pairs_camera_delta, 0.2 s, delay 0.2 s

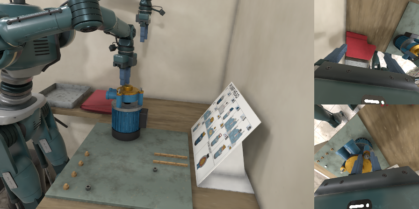R -139 -98 1040, -8 93 37, 45 -30 84, 23. L -69 -343 1244, -8 92 38, -8 37 -93, 110. Base. Camera 553, 8 -92 -38

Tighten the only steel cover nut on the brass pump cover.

R: position x=+0 y=+0 z=+0 rotation rx=+4.4 ry=-48.2 rz=-19.1 | L: position x=+0 y=+0 z=+0 | base forward=+0 left=+0 turn_left=+0.0
